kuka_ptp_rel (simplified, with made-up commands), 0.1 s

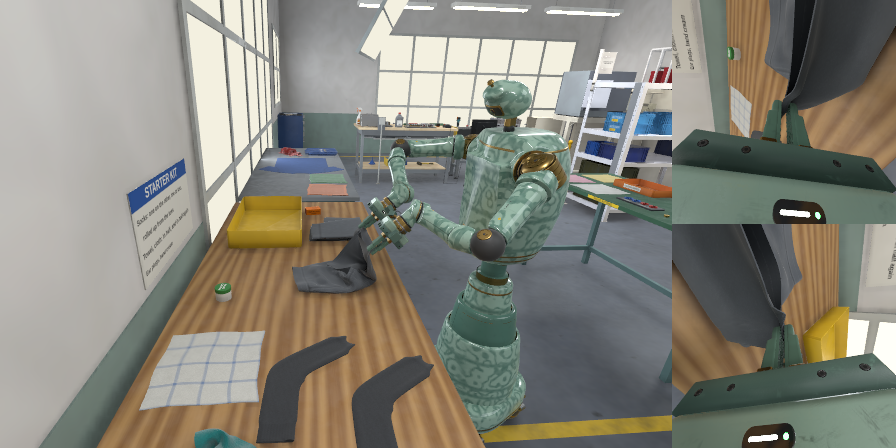R joints 92 22 -117 106 51 -83 42, 546 -82 978, 74 0 -67, 67 -1 74, 4. L joints 55 33 -73 110 40 -94 11, 542 124 973, 74 -1 -68, -68 1 -74, 9. Torso joints 396. Base. Camera 780 1277 1518, -9 -93 -36, -100 8 2

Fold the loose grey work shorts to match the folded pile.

R: PTP_REL {A1 -0.01, A2 -0.02, A3 0.00, A4 -0.09, A5 0.00, A6 0.08, A7 -0.07}
R: GRIP(1.1)
L: PTP_REL {A1 0.02, A2 -0.02, A3 0.00, A4 -0.09, A5 0.00, A6 0.07, A7 -0.05}
L: GRIP(5.2)
